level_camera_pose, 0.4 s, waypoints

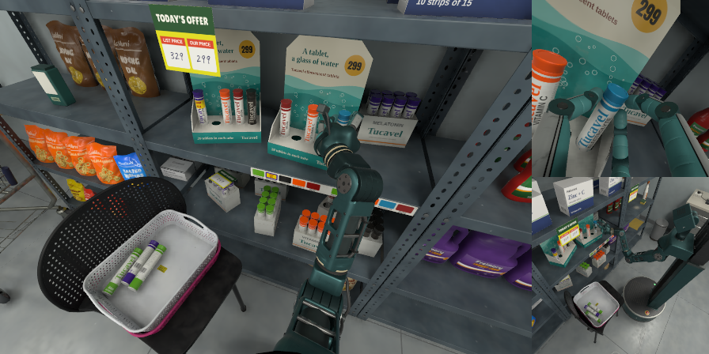R 216 308 549, 45 1 89, 89 0 -46, 25, tips 0 -35 157, 14 8 153, -11 6 153. Base. Head 9 43. Camera 851, 0 68 74, 100 0 0
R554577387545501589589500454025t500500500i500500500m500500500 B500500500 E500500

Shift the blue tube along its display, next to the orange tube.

R552576385545491589589499454010t500507499i495497497m504498498
